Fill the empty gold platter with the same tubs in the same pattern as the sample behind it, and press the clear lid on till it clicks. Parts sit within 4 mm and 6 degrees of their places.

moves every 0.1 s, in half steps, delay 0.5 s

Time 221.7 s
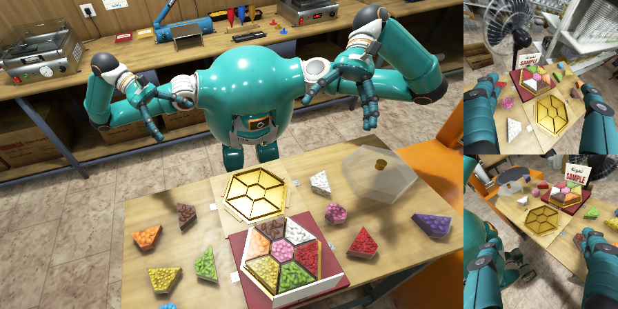C547 R447608389572560466451510413126t500425646i512574647m488574647e365633430 L551587360459549423409470530126t500575645i512426647m488426647e631608406

hold
R500494500e503500490 L499492502e503488503
R499478502498500499500e508494475 L499476504498500499500e505472516
R499462504e510482470 L501458504e508452526
R501450504498500499500e510466468 L501446504498500499500e505444525
R501452503e509464478 L499450504e502450520
R499454502497500501500e509462486 L499454504e501452521
R499456502e509464490 L499456504499500502500e502452526
R499458502e511464493 L499458502e503454528
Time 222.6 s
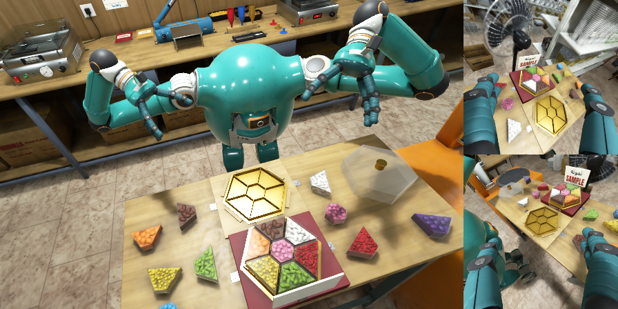C547 R447603389573560466451509413126t500425646i512574647m488574647e366631425 L551582360459548423409471530126t500575645i512426647m488426647e632602409

R500462500e511468497 L501462498e501456530
R501470498502500501500e513476500 L502472494e502460532
R502486494504500499500e515488500 L501492492503500499500e502474532
R501502492e512502495 L501508490504500499500e499492516
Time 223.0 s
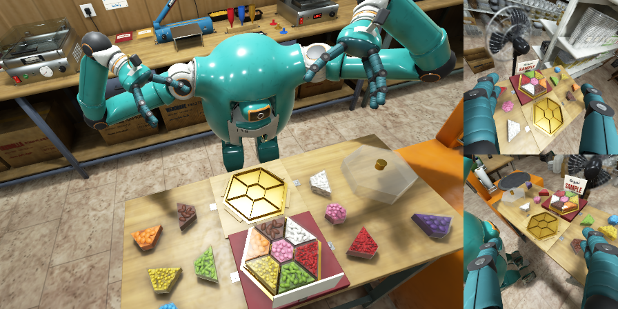C547 R447592390572559465451508413126t500425646i512574647m488574647e368623421 L551571361459548422409471530126t500575645i512426647m488426647e632591414

R500506494502500501500e506506496 L501510492
hold
hold
L501494504
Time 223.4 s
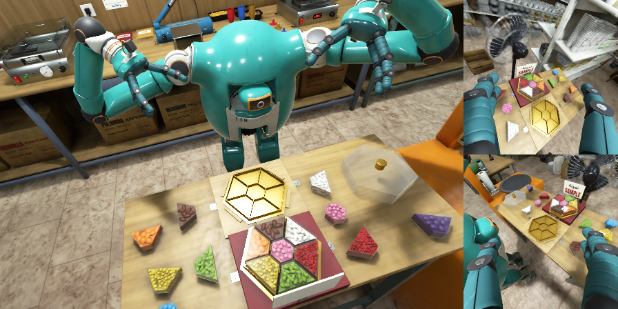C547 R447586389573560466451510413126t500425646i512574647m488574647e371617421 L551565361459548422409471530126t500575645i512426647m488426647e632583421

E496506
E480526
E459555
E443577
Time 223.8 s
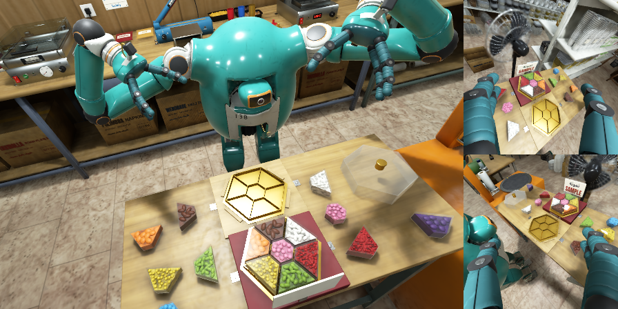C547 R447587388573560467451510413126t500425646i512574647m488574647e372618420 L551566359459549423409471530126t500575645i512426647m488426647e632583421

E442579
E457557
hold
hold
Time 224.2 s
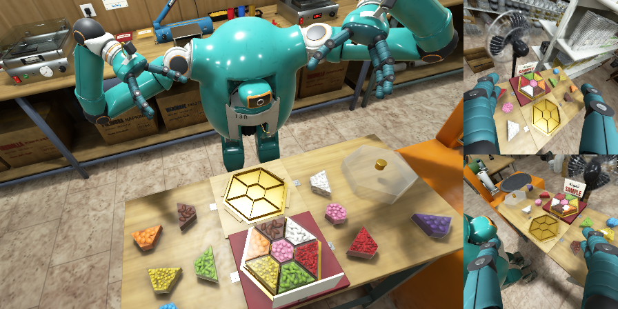C547 R447586389572560466451510413126t500425646i512574647m488574647e372618420 L551566360459549423409471530126t500575645i512426647m488426647e633583421

hold
hold
hold
hold
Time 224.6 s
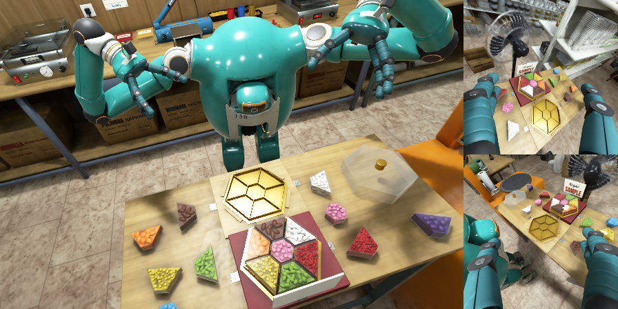C547 R447586389573560466451510413126t500425646i512574647m488574647e372618420 L551566360459549423409471530126t500575645i512426647m488426647e633583421

hold
Re506504488
Re515510474
Re521514467
R500500496500504500500t500506500i500494500m500494500e517508474 L504502500502498500500t500494500i500506500m500506500
R500504488502514502500t500512500i500488500m500488500e496492506 L518512502504490494500t500488500i500512500m500512500
R499510474504526506500t500511500i500489500m500489500e473470537 L538526503508482488500t500488500i500512500m500512500
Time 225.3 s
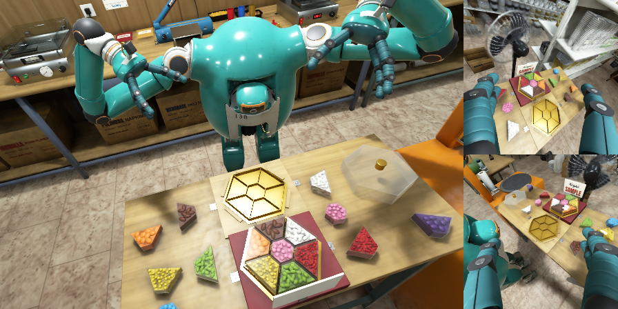C547 R447586389573560466451510413126t500425646i512574647m488574647e372618420 L551566360459549423409471530126t500575645i512426647m488426647e632583421

R495514456506542508500t500509499i500490499m500490499e465446547 L558538506512476484500t500490500i500511500m500511500
R496520438510556510500t500507500i500489500m500489500 L576558504514472482500t500493500i500511500m500511500
R498524422512566508500t500506500i500489500m500489500 L586574504516470482500t500495500i500511500m500511500
R498526420508566506500t500506500i500495500m500495500e490414506 L584574504514472484500t500495500i500504500m500504500
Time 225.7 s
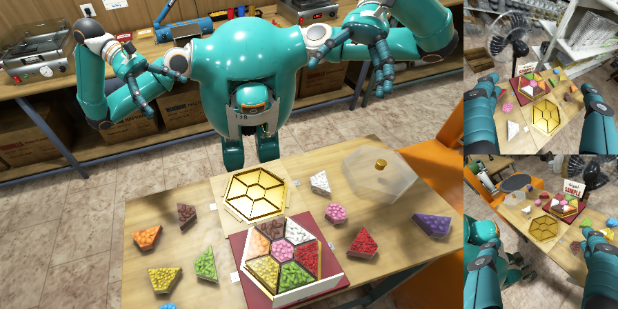C547 R447587387571561463447511416119t500431646i512567647m488567647e375620416 L553567360462551423408472526119t500569646i512433647m488433647e633582422

R498524432504554504500t500507500i500496500m500496500e496426500 L564564504512478486500t500494500i500504500m500504500
R499518448502540500500t500507500i500497500m500497500 L544550503510484490500t500493500i500504500m500504500
R501518456502534500500t500502501i500494500m500494500 L534542503508488494500t500498500i500506500m500506500
R503518456502532500500t500496500i500499500m500499500e506404514 L534540501506488494500t500503500i500500499m500500499
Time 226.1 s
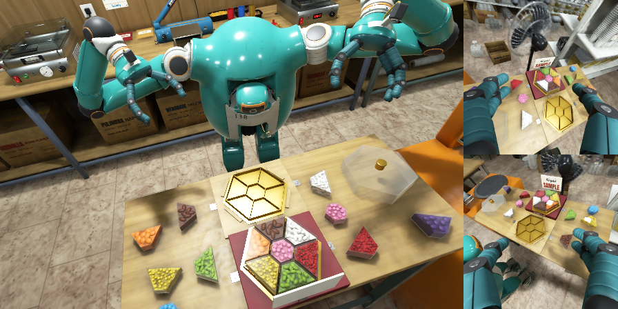C547 R445590376552567447423511438097t500441646i512555647m488555647e368605423 L566577360481560423402480508096t500559646i512445647m488445647e637581431

R503516460502528500500t500501500i500499500m500499500e512408510 L530538501506490494500t500498500i500500499m500500499
R499514468500524498500t500515499i500489500m500489500e514452490 L524534503506492496500t500488500i500509500m500509500
R499514470500522498500t500504500i500500499m500500499e513502458 L518532500506492496500t500474497i500519499m500519499
R499516472500522500500t500508500i500495500m500495500 L516532500504492496500t500500499i500499500m500499500
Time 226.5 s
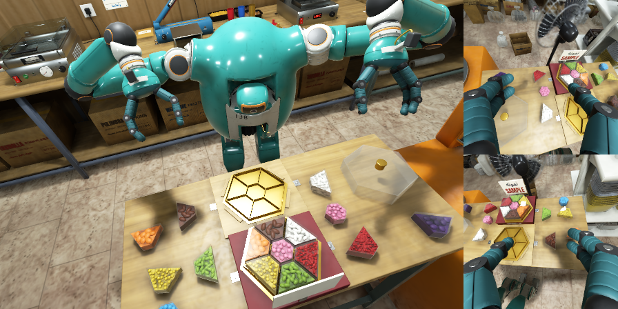C547 R445595362528570435405511471084t500449646i512549647m488549647e368589424 L579590361498568427401488492084t500552646i512451647m488451647e640581439

R501516470500522500500t500495500i500506500m500506500 L516532500504492496500i500492500m500492500
R503512472498522500500t500496499i500504500m500504500 L518528500504492496500
R503512472500522500500 L518530500504494496500t500505500
R501526452500534500500 L520546501506492496500
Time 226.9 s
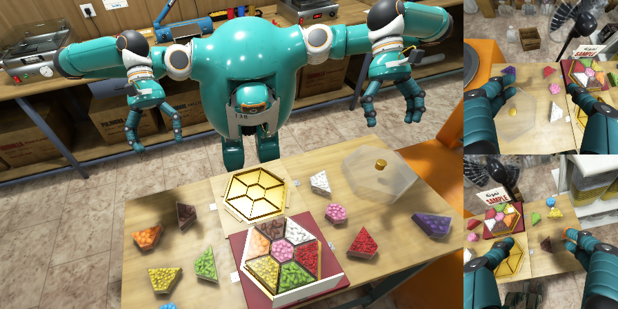C547 R444598354515571431401512491071t500455646i512543647m488543647e370578421 L586598362506571430402492484072t500546646i512456646m488456646e641581443

R500546422500556498500 L522568501506490496500
R505560402502572498500e589536390 L516574500506492496500
R505566396504576498500e595502407 L510560500
R501566396502574498500e592482424 L504536500500498500500
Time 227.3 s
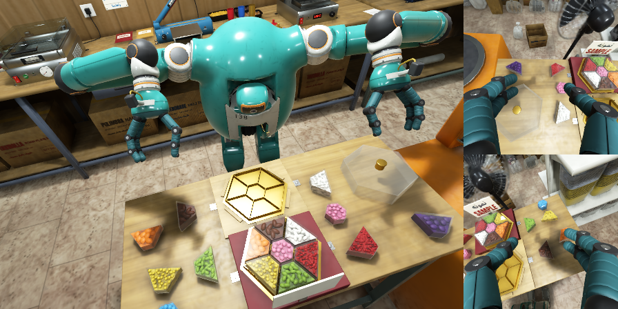C547 R444602348504571430401512507078t500452646i512547647m488547647e375585408 L589605362512573433402496478078t500548645i512453646m488453646e641583444

R497570398502574496500e596478433 L500516502500498500500
R497572408502570496500e598482441
R496570420500566496500e597490451
R498570432500560494500e595504461
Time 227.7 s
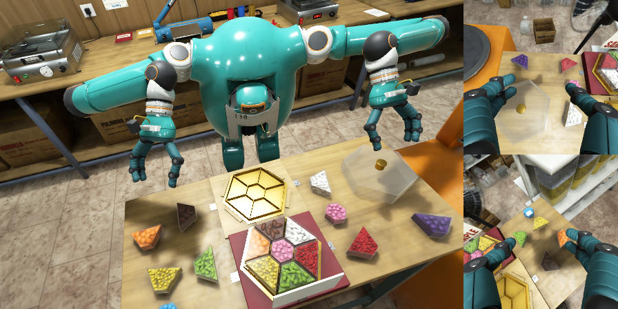C547 R444612331476573436413513548080t500451645i512548647m488548647e392591387 L593619362518575437404500473079t500549645i512452646m488452646e642587444

R497574446498552494500e589524468
R497580458498540496500
R499570476500524496500
R498552488500510496500
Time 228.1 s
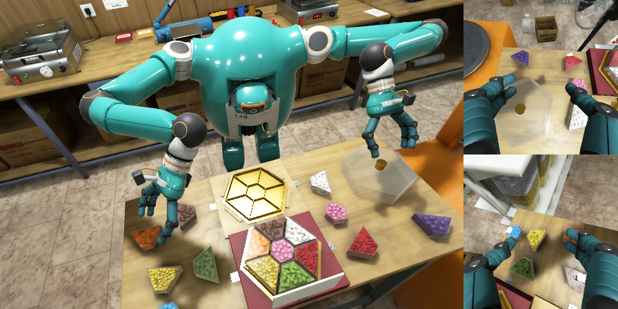C547 R443627311448575458450513586080t500451645i512548647m488548647e413587374 L594622362518575437404500472079t500549645i512452646m488452646e642588444

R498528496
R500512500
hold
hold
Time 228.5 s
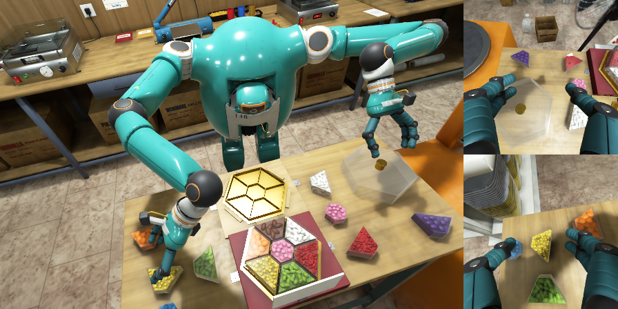C547 R443642300439576478484515598080t500451645i512548647m488548647e430594369 L594622362518575437404500472079t500549645i512452646m488452646e642588444

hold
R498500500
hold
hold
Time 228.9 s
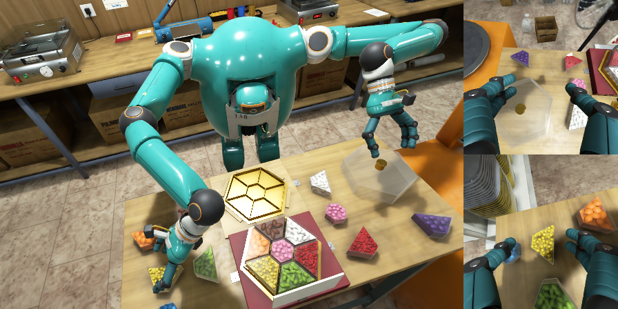C547 R443648300440577480486515598080t500451645i512548647m488548647e431596369 L594622362518575437404500472079t500549645i512452646m488452646e642588444

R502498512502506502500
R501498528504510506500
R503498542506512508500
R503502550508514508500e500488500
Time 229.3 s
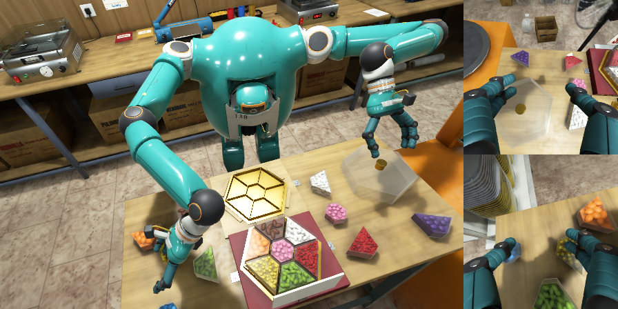C547 R442648300440577479486515598080t500451645i512548647m488548647e431596369 L594622362518575437404500472079t500549645i512452646m488452646e642588444

R503508542508514506500e504486498
R501510528506512504500e508494498
R502510516e508498498
R500502506e504492500
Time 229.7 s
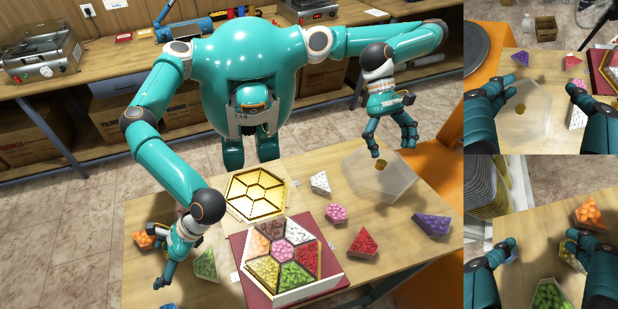C547 R443647304437576484490513599080t500451645i512548647m488548647e431596369 L594622362518575437404500472079t500549645i512452646m488452646e642588444

Re502494500
hold
hold
R502502508
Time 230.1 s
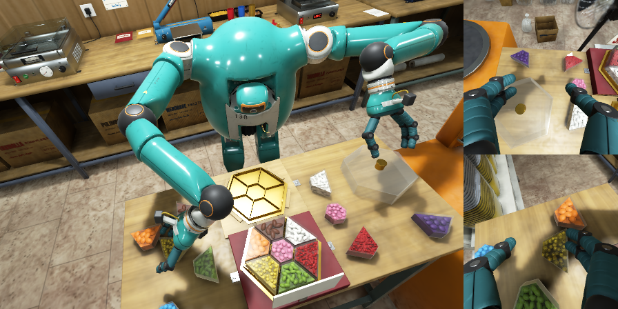C547 R443649312433574493499508600080t500451645i512548647m488548647e431594369 L594622362518575437404500472079t500549645i512452646m488452646e642588444

R506506518e492492500
R505512524e494486500
R505518522e498488500
R504528514e504494500
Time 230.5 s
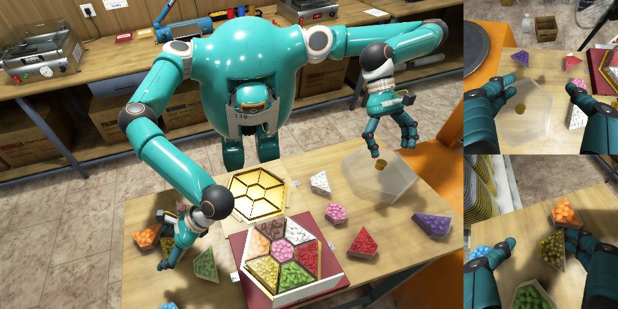C547 R443649312433574493499508600080t500451645i512548647m488548647e432593369 L594622362518575437404500472079t500549645i512452646m488452646e642588444

R502538506e508508498
R500536500
R500532500
R500522500
